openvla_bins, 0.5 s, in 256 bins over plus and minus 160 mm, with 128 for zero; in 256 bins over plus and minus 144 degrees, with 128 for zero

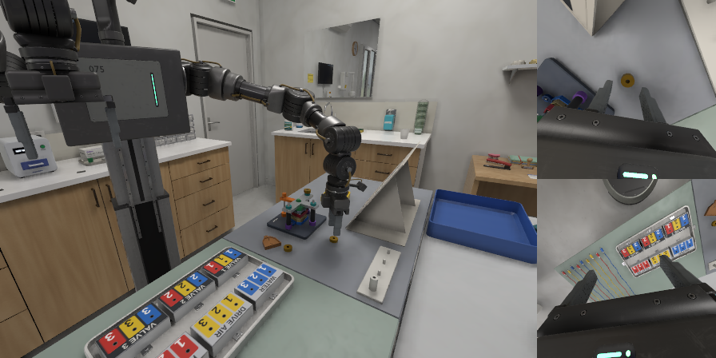R -340 -58 428, 3 94 33, 80 -22 55, 110. L 215 156 787, 2 94 33, 2 33 -94, 48. Camera 465, -3 -94 -33

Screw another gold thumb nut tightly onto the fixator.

128 128 128 128 128 128 255 128 135 129 128 127 127 112
